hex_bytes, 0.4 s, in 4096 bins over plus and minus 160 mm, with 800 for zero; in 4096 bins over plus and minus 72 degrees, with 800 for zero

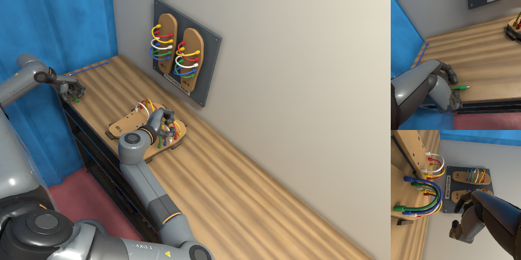R 19 642 569, 78 50 38, -25 -31 92, 8, tips 17 29 107, 26 64 109, 6 44 75, -13 41 67. L -414 779 781, 24 94 -25, -43 -13 -90, 8, tips 17 -29 107, 25 -63 109, 6 -44 75, -13 -41 66. Base. Camera 779, 12 75 65, 99 -15 0

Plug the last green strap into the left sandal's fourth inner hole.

800800800800800800EA98008008008008008008008008008008008007F77FD818800800800FBE7FF7C28027F2849804800800800800800800800800800
